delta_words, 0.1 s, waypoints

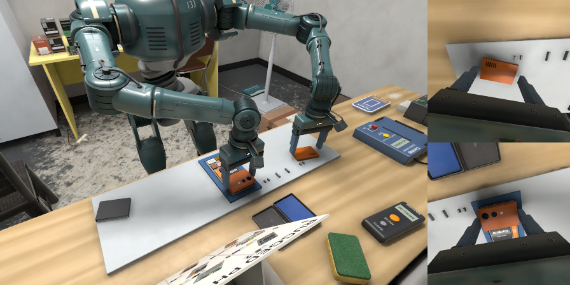R 70 486 465, 0 100 1, -87 0 -50, 79. L 303 489 605, 0 100 0, -97 0 -25, 88. Base. Camera 533, 0 61 79, 100 1 0

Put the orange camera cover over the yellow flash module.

R left 1 down 4 close 6 L right 0 tipaway 0 B500501500
